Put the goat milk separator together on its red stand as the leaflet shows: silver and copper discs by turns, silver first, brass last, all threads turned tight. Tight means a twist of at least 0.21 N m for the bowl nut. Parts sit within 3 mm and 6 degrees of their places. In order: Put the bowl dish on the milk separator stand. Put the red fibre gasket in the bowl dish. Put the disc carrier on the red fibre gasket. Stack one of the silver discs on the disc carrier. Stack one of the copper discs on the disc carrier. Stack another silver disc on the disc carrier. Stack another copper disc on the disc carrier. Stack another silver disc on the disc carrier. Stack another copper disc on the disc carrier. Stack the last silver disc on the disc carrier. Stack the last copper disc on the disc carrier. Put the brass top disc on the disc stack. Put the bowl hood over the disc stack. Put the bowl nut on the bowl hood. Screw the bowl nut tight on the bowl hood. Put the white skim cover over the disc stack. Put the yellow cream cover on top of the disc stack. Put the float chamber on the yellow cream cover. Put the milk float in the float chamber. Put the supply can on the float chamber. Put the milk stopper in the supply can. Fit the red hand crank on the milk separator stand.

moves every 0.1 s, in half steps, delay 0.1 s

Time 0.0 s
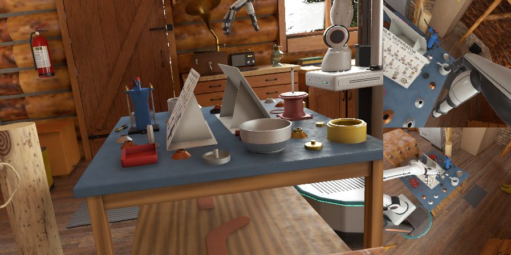C514 R570489723500600500401500485136t521485675i530648677m506649678r482650673l460647646e701422703

hold
R498506485500498500500
R493518461500496500500
R489530435500494500500
R485538418500492500500
R484544409500492500500
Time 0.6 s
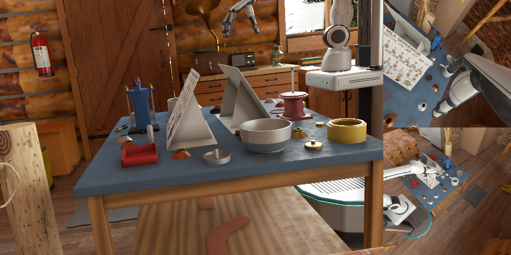C514 R568493712501600500402501482136t521484675i530648677m506649678r482650673l460647646e701422704

R482544407500492502500
R484544407498490501500
R484542405498490501500
R484544407498492501500
R484544407498492501500
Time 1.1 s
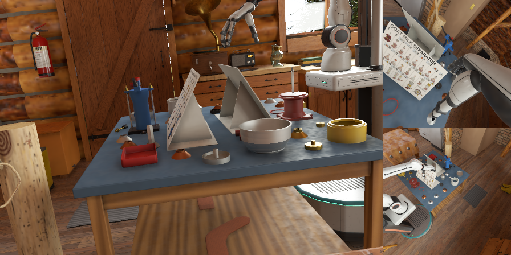C514 R563507684501600501404502473136t521484675i530648677m506649678r482650673l460647646e693421707

R486540416498492501500
R488530431497492503500
R494518457
R498508483
hold
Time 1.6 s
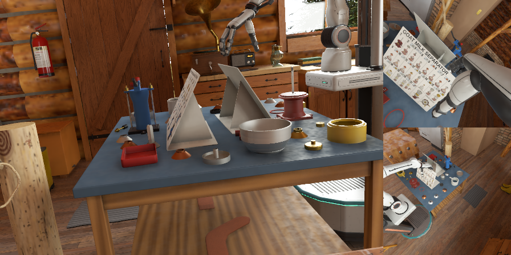C514 R560514669500600501405501468136t521484675i530648677m506649678r482650673l460647646e686421706

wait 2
R501498502500500500500
hold
Ri501500500r500497501
Ri502500500m501500500r500465500l501486506
Ri503500500m502500500r501423476l505444506
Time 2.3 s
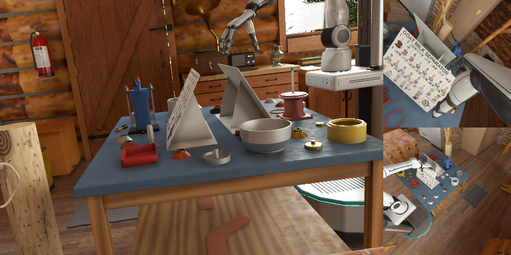C514 R560514669500600500405500468136t521485675i531648677m506649678r482646674l460646646e687421706

Rm503500500r503421439l510415475
Rr503454427l508433440
Rr502488453l504472440
Rl501497470
Rl501500493
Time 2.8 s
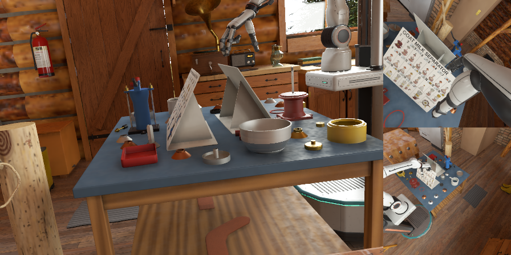C514 R560514669500600500405500468136t521484675i533648677m509649678r485557596l469554591e687421706

Rr500500498l501500497 B498500500
B489501500
B474502500
Rl500501498 B462503500
B460503500
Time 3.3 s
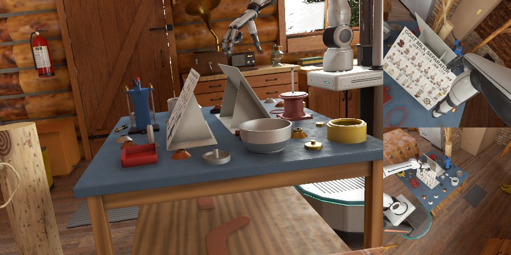C514 R567514669501600500405501468136t521484675i533648677m509649678r486557594l470554587e697421707

B468503499
B483502499
B496504499
B501509497
B500517494
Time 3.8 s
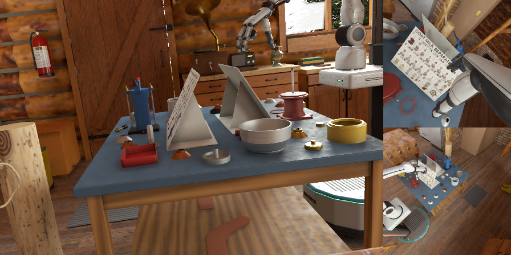C514 R579514670500600500405500469136t521484675i533648677m509649678r486557594l469555585e706421705

B498526491
B497533487
B496540485
B496546483
B496553480
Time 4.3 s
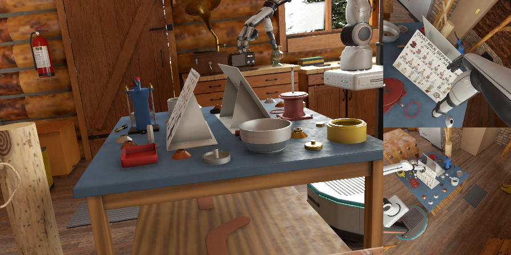C514 R580514661500600500404500472136t521484675i533648677m509649678r486557594l469555585e708421693

B496558478
B496561478
B496565476
B495568474
B495569474
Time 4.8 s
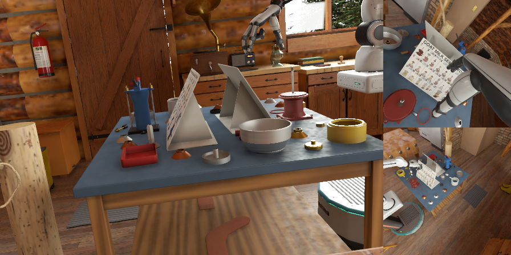C514 R583514642500600500402500480136t521484675i533648677m509649678r486557594l469555585e713421662

B495570474
B496570474
B496568475
B495566475
B495564476
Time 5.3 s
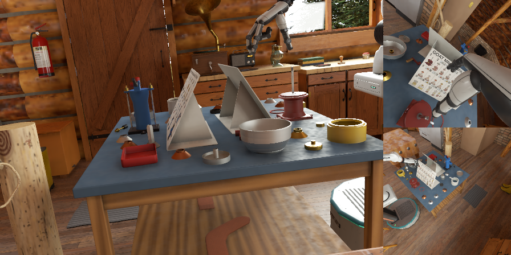C514 R584514618500600500400500490136t521484675i533648677m509649678r486557594l470555585e716421626

B496561477
B496556479
B496550481
B496544484
B497537486
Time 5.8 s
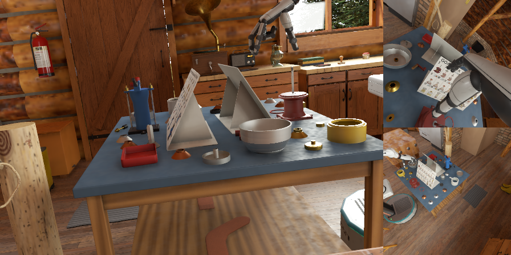C514 R583514598500600500400500499136t521484675i533648677m509649678r486557594l469555585e715421595

B498531488
B498524491
B499515495
B499507497
hold
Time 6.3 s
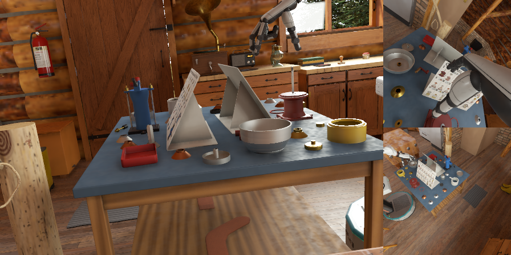C514 R582514589500600500400500503136t521484675i533648677m509649678r486557594l470555585e714421580

hold
hold
hold
R477496488500498502500t500504501i501493501m500496500
R449492477t500509501i501488501m500491500
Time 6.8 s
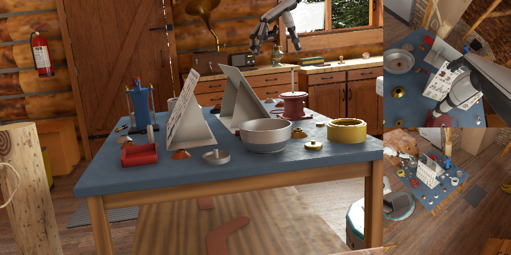C514 R582514589500600500400500503136t521484675i533648677m509649678r486557594l469555585e713421580

R428490463500496502500t500511501i500487500m500488500
R415490453498494504500t500513500i500489500m500488500
R410494445499494506500t500512500i500495500m500488500
R413498441499494506500t500505500i500495500m500495500
R417500434499494506500t500504500m500495500
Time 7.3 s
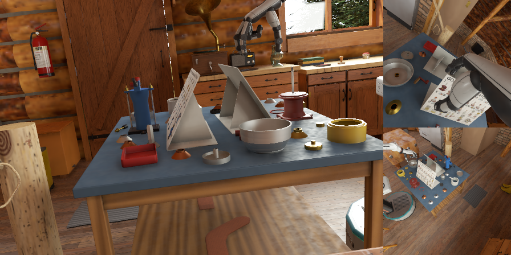C514 R560513577499600500400499498105t522503677i534630678m509630678r486557594l469555585e692425580

R418502432499494508500t500506500m500498500r500500499l501501499
R422506430499494508500t500502500i500499500r500500501
R426512427499494508500m500499500r500500501
R430518425497494506500
R435524422497494506500
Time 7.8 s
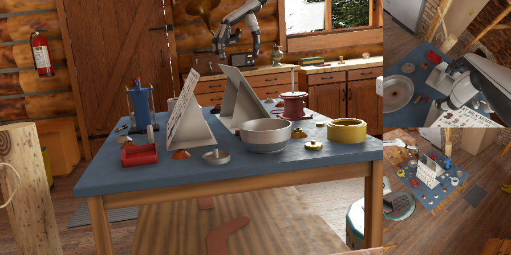C514 R537515558496600500400496492099t522506677i533627678m509628678r486557594l470556584e672433575

R439530422
R441538422497496506500
R445548421496496504500
R452556425498496504500
R460566430498496502500
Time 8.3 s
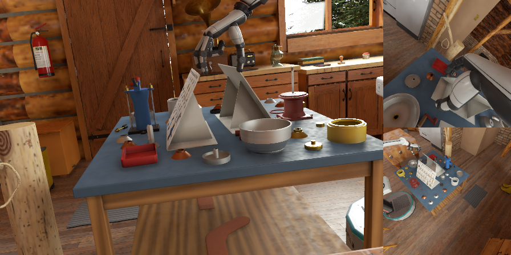C514 R520527536495600498401494488099t522506677i533627678m509627678r486557594l470556584e655448566

R467574437
R472582443498498502500
R476586444500498500500
R480588448
R486590447500498500500
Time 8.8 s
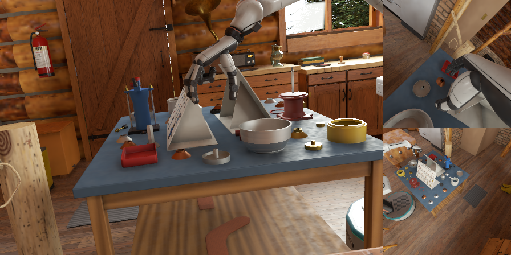C514 R512549519497600499401497486099t522506677i533627678m509627678r486557594l470556584e643466558

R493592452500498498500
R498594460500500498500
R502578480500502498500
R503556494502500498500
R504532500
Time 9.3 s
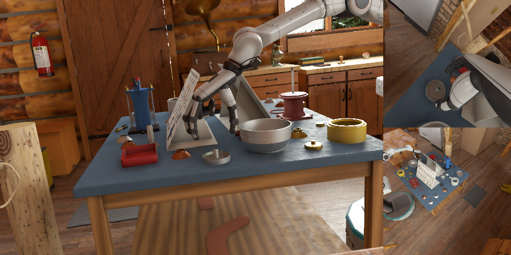C514 R510571510500600500401500485099t522506677i533627678m509627678r486557594l470556584e638481552

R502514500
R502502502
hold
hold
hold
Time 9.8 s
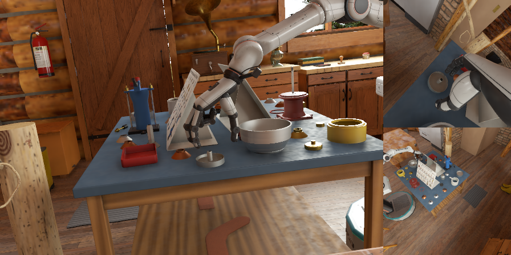C514 R511577509501600501401501485099t522506677i533627678m509627678r486557594l470556584e637484552

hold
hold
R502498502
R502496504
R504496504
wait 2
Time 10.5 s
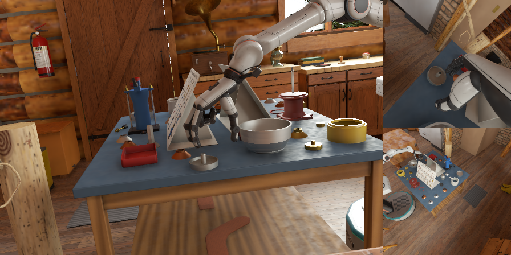C514 R511576510500600500401500485099t522506677i533627678m509627678r486557594l470556584e637483552

hold
R502474500
R500448498
R500436496
R502446496500502500500
R502466498
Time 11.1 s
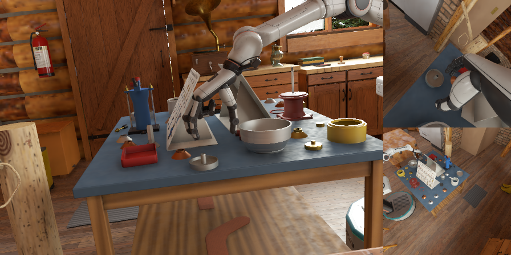C514 R510567509500600500401500485099t522506677i533627678m509627678r486557594l470556584e638479552

hold
hold
hold
R502496502 B500501499
B498506496
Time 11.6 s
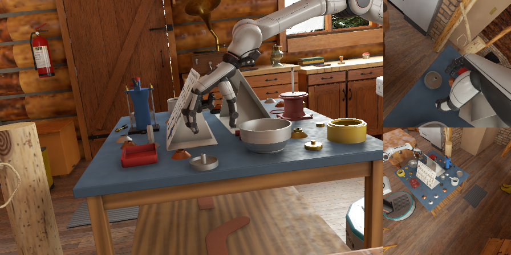C514 R510564509500600500401500486099t522506677i533627678m509627678r486557594l470556584e638479552

B493517490
B489530482
B485541475
B482548471
B480554467
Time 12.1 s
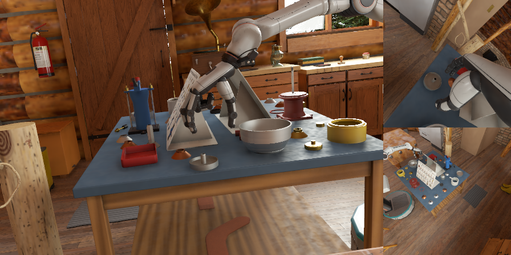C514 R509564507500600500400500492099t522506677i533627678m509627678r486557594l470556584e639479540

B480558464
B480560463
B480556465
B482551468
B485543473
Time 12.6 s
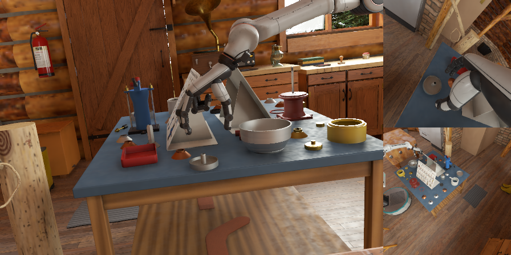C514 R505564505501600500400501505099t522506677i533627678m509627678r486557594l470556584e639480521

B488534479
B491523486
B496510494
hold
hold
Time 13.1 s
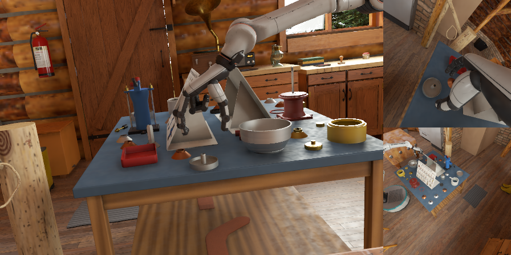C514 R503564504501600500401500511099t522506677i533627678m509627678r486557594l470556584e638479514

hold
hold
R496522491
R490546485
R491556482
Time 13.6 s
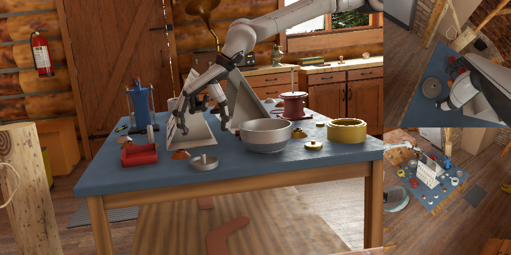C514 R502567503501600500401501511099t522506677i533627678m509627678r486557594l470556584e636485513

R493542486
R496524491
R500514496
hold
R502500499
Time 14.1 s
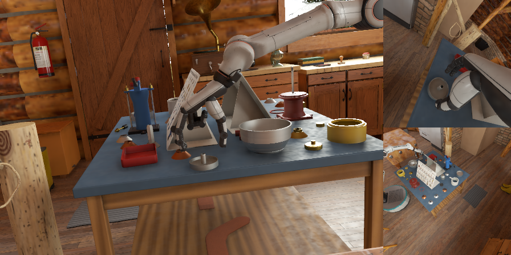C514 R500576500501600500401501511099t522506677i533627678m509627678r486557594l470556584e635491512

hold
hold
hold
R504512500
R504530500498502501500
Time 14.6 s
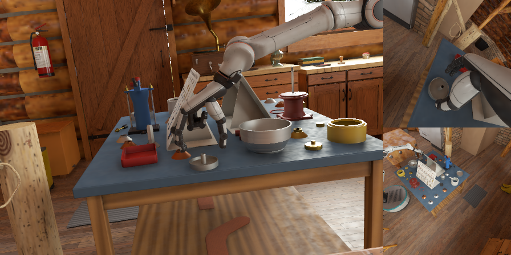C514 R500577500500600500401500511099t522506677i533627678m509627678r486557594l470556584e635491512

R502542499
R502542499
R503534501
R503522501
R503510501
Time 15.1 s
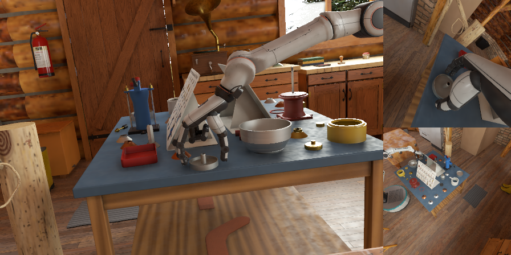C514 R500588500501600500401501512099t522506677i533627678m509627678r486557594l470556584e634497512

hold
hold
Rt500503500i500497500m500497500
Rt500505500i500495500m500495500
Rt500505500i500495500m500495500
Rt500505500i500495500m500495500
